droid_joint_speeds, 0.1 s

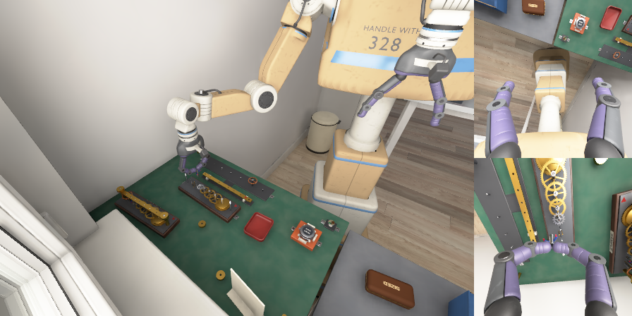R joints 22 16 47 74 -30 -103 12, 336 -558 923, -2 0 -100, 85 -52 -2, 1, tips 0 -11 130, 0 7 131. L joints 118 -14 -93 91 -79 27 -73, 284 -29 1191, 0 0 -100, 0 -100 0, 126, tips 0 75 146, 0 -74 147. Torso joints 671. Base. Camera 822 -237 1448, -73 -25 -64, -31 95 -2

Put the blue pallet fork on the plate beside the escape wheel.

[0.07, 0.10, -0.26, -0.29, 0.31, 0.18, 0.40, 1.00, 0.000, 0.000, 0.000, 0.000, 0.000, 0.000, 0.00, 0.00, 0.00, 0.01, 0.00, 0.00, 0.01, 0.00, 0.000, 0.000, 0.000, 0.000, 0.000, 0.000, 0.000, 0.000, 0.000, 0.00]
